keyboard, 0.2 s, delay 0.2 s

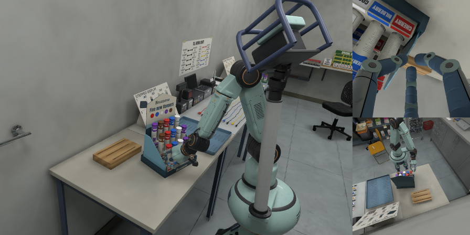R 41 735 1082, -45 75 48, -71 2 -70, 13, tips 0 -15 147, 13 7 146, -13 7 146. Base. Camera 853, 4 41 91, 99 -11 0

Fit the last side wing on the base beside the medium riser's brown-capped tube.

> d5 r9 s3 z45 thumb 0 -11 1 index 10 5 0 middle -10 5 0
